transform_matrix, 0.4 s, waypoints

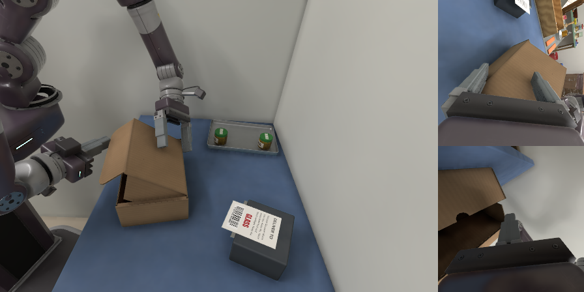R 280 165 125, 12 98 -19, -96 16 24, 0. L 441 245 108, 39 -69 -62, -33 -73 60, 92. Base. Camera 666 -186 497, -18 76 -62, 95 30 8
right matrix: -0.268 -0.956 0.119 0.280 -0.149 0.163 0.975 0.165 -0.952 0.243 -0.186 0.125; gripper: 0.000
left matrix: 0.860 -0.332 0.388 0.441 0.029 -0.727 -0.686 0.245 0.510 0.601 -0.615 0.108; gripper: 0.092
base: 0.000 0.000 0.000

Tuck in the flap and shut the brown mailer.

right matrix: -0.199 -0.969 0.145 0.313 -0.111 0.170 0.979 0.182 -0.974 0.178 -0.142 0.108
left matrix: 0.865 -0.325 0.382 0.438 0.030 -0.726 -0.687 0.243 0.501 0.606 -0.618 0.107; gripper: 0.091
